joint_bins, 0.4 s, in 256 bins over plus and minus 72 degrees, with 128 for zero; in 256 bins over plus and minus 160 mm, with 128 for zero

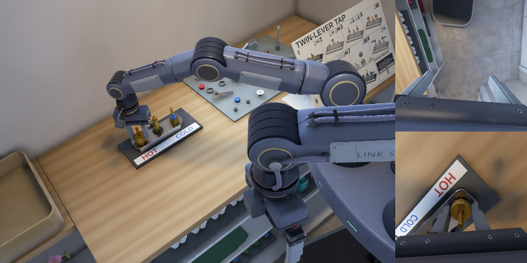R joints 23 65 -29 36 10 70 79, 581 -536 60, 0 0 -100, 91 -42 0, 39. L joints -27 17 -3 85 -17 87 27, 427 127 382, 0 0 -100, 0 100 0, 110. Torso joints 571. Base. Camera 591 428 974, -15 -69 -71, -93 35 -14

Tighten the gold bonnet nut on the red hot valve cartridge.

128 127 128 129 128 127 129 114 128 128 128 128 128 128 128 255 128 128 128 128
